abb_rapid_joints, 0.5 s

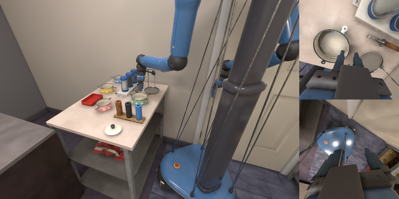R joints -6 -38 107 0 -69 6, 171 -206 831, 0 0 -100, 0 -100 0, 94. L joints 18 -3 90 -1 -80 45, 417 329 867, 10 4 -99, 89 -46 6, 30. Torso joints 845. Base. Camera -513 593 1333, 81 -29 -51, -34 -94 -1
T_ROB_R: MoveAbsJ [-6.5,-37.9,107.4,-0.1,-69.3,6.4], vmax, fine, tool0;
T_ROB_R: g_MoveTo 94.0;
T_ROB_L: MoveAbsJ [18.2,-3.0,89.5,-0.7,-80.5,44.8], vmax, fine, tool0;
T_ROB_L: g_MoveTo 30.0;
Set_torso [845.0];
Set_base [0.0,0.0,0.0];

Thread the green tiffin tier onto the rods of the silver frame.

T_ROB_R: MoveAbsJ [-6.4,-37.9,107.4,-0.1,-69.3,6.4], vmax, fine, tool0;
T_ROB_L: MoveAbsJ [18.3,-0.2,77.1,-0.6,-70.9,43.4], vmax, fine, tool0;
Set_base [0.0,-0.1,0.0];
